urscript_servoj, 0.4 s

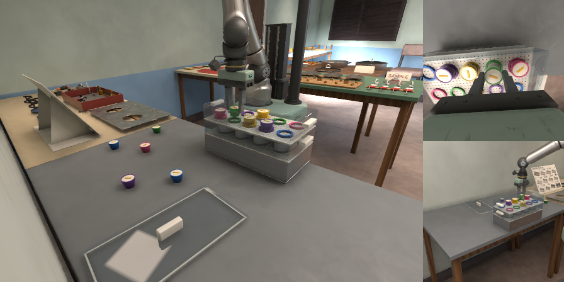R joints 12 25 46 104 -21 60 42, 477 199 180, 0 -1 -100, 1 -100 1, 40. Torso joints 472. Base. Camera 1042 649 405, -64 -64 -43, -69 72 -4
servoj([0.2099, 0.4388, 0.8111, 1.8180, -0.3670, 1.0466, 0.7335])
rq_move(163)
set_torso([0.472])
set_base([0.000, 0.000, 0.0000])

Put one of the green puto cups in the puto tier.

servoj([0.2091, 0.4439, 0.8063, 1.8245, -0.3712, 1.0345, 0.7344])
rq_move(167)
